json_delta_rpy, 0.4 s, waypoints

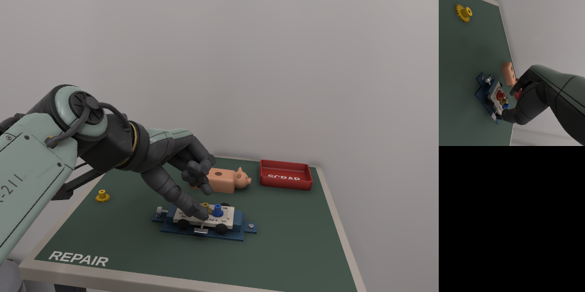R 520 -100 856, 12 -66 -74, 99 8 8, 25, tips 20 25 149, 20 85 151, 8 53 90, -14 48 80. Camera 74 -191 1173, 89 14 -43, 18 -98 6

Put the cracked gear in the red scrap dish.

{"arm": {"position": {"x": 0.3, "y": 0.0, "z": -12.1}, "grip": 0.00, "thumb": {"thumb_x": 0.5, "thumb_y": 13.8, "thumb_z": -2.1}, "index": {"index_x": 1.6, "index_y": -14.7, "index_z": -2.6}, "middle": {"middle_x": 0.0, "middle_y": 0.0, "middle_z": -2.0}, "ring": {"ring_x": 0.0, "ring_y": 0.5, "ring_z": -1.6}}}
